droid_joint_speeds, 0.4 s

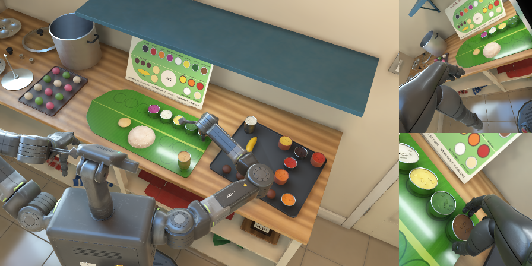R joints 90 51 -82 98 55 -67 53, 607 -253 34, 2 0 -100, 100 -3 2, 66, tips 15 6 124, 24 87 125, 7 88 126, -10 40 62, -22 39 56. L joints 153 49 -65 136 126 -107 94, 225 157 324, 0 0 -100, -100 0 0, 96, tips 15 12 123, 21 -106 124, 4 -106 125, -13 -107 122, -28 -104 102. Torso joints 184. Base. Camera -357 -304 1307, 60 5 -80, 11 -99 3

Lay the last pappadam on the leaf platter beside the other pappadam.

[0.02, 0.01, 0.01, 0.01, 0.02, -0.02, -0.01, 0.31, 0.000, 0.000, 0.000, 0.000, 0.000, 0.000, 0.000, 0.000, 0.000, 0.000, 0.000, 0.006, 0.000, 0.000, 0.003, 0.00, 0.00, 0.00, 0.00, 0.00, 0.00, 0.00, 0.00, 0.000, 0.000, 0.000, 0.000, 0.000, 0.000, 0.000, 0.000, 0.000, 0.000, 0.000, 0.000, 0.000, 0.000, 0.000, 0.000, 0.000, 0.000, 0.000]
